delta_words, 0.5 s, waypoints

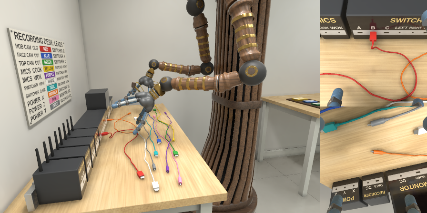R -169 307 1487, -42 90 -7, -70 -37 -61, 195, tips 0 -110 179, 110 0 179, 0 110 179, -110 0 179. L -193 306 986, -80 59 -12, -52 -57 64, 195, tips 0 109 180, 139 0 163, 0 -109 179, -135 0 167. Base. Camera 436, -1 25 97, 100 3 0

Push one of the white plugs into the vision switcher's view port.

R left 4 down 7 away 8 tipaway 6 ccw 1 tipleft 2 close 19t500514500i487500500m500488500r512500500 L right 4 up 8 near 17 tipaway 4 ccw 5 close 21t500488499i507500494m500512500r489500491 B500500500
